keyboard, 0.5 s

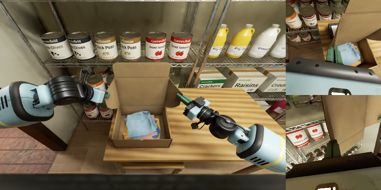R 180 377 386, -58 -1 81, -81 0 -58, 3. L -175 367 380, 28 71 65, 92 0 -40, 2. Base. Head 0 44. Camera 1439, 0 69 72, 100 0 0

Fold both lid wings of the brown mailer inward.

R> a22 f1 s10 e18 x3 L> d18 s5 q13 x2
